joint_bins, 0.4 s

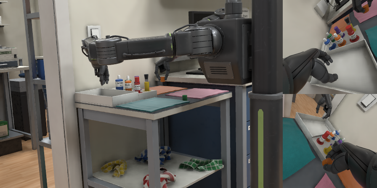R joints 114 36 -115 126 -119 59 -99, 465 -52 897, 0 0 -100, 94 34 1, 15, tips 13 26 105, 20 54 105, 5 52 106, -9 35 47, -18 34 43. L joints 85 44 -81 76 103 -62 -30, 618 187 898, 0 0 -100, -53 85 0, 35, tips 13 -15 104, 20 -63 105, 5 -63 105, -8 -34 55, -18 -33 50. Torso joints 608. Base. Camera -671 1260 1095, 69 -71 -15, -72 -69 -5

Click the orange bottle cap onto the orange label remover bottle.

142 120 140 105 166 129 102 0 128 128 128 128 128 128 128 128 128 128 128 128 128 128 128 128 128 128 127 128 128 128 112 128 128 128 128 128 128 128 128 128 128 128 128 128 128 128 127 128 128 128
